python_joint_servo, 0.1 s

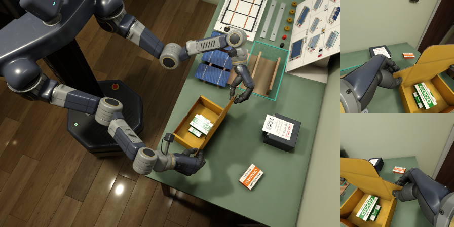R joints -22 78 43 47 0 -79 4, 712 18 949, -6 70 -71, 99 10 1, 2, tips 15 37 125, 21 53 126, 4 55 126, -13 53 122, -28 57 109. L joints 17 71 17 51 33 -92 3, 688 284 948, 8 -70 -71, -100 -9 -1, 5, tips 15 -36 124, 21 -57 125, 4 -55 125, -13 -55 122, -28 -57 109. Torso joints 417. Base. Camera 804 -241 1967, -25 28 -93, 76 65 -1
right.servo_j([-0.389, 1.358, 0.755, 0.818, 0.005, -1.381, 0.074])
right.gripper.move(0.002)
right.move_thumb(0.015, 0.037, 0.125)
right.move_index(0.021, 0.053, 0.126)
right.move_middle(0.004, 0.055, 0.126)
right.move_ring(-0.013, 0.053, 0.122)
right.move_little(-0.028, 0.057, 0.109)
left.servo_j([0.301, 1.233, 0.304, 0.892, 0.570, -1.598, 0.056])
left.gripper.move(0.005)
left.move_thumb(0.015, -0.036, 0.124)
left.move_index(0.021, -0.057, 0.125)
left.move_middle(0.004, -0.055, 0.125)
left.move_ring(-0.013, -0.055, 0.122)
left.move_little(-0.028, -0.057, 0.109)
torso.move(0.417)
base.move(0.000, 0.000, 0.000)

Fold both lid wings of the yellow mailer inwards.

right.gripper.move(0.000)
right.move_thumb(0.015, 0.041, 0.123)
right.move_index(0.021, 0.049, 0.124)
right.move_middle(0.004, 0.054, 0.125)
right.move_ring(-0.013, 0.047, 0.122)
right.move_little(-0.028, 0.049, 0.109)
left.gripper.move(0.000)
left.move_thumb(0.015, -0.037, 0.124)
left.move_index(0.021, -0.052, 0.125)
left.move_middle(0.004, -0.051, 0.125)
left.move_ring(-0.013, -0.051, 0.122)
left.move_little(-0.027, -0.053, 0.109)
